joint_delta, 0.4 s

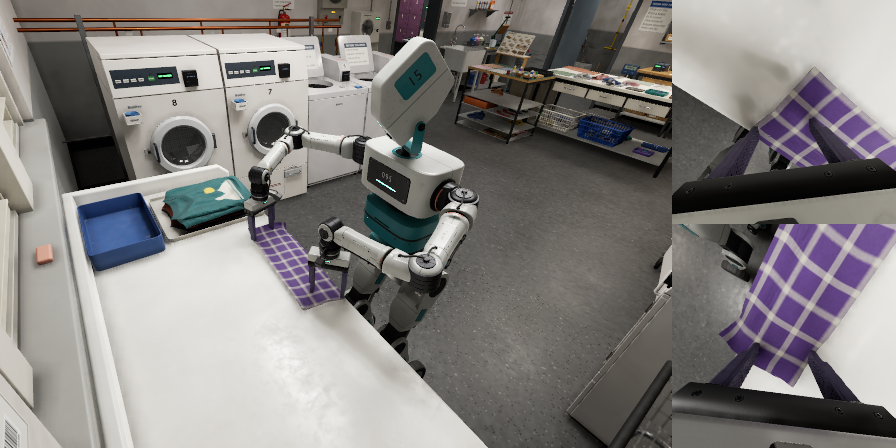R joints 87 62 -97 99 -93 82 -72, 461 -344 864, 0 -1 -100, 95 32 0, 90. L joints 80 26 -88 102 -99 89 119, 424 73 865, 0 0 -100, 69 -73 0, 92. Torso joints 354. Base. Camera 934 754 1731, -50 -65 -57, -81 58 6

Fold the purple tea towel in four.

R498478501479498498467500 L495515500537494502553501
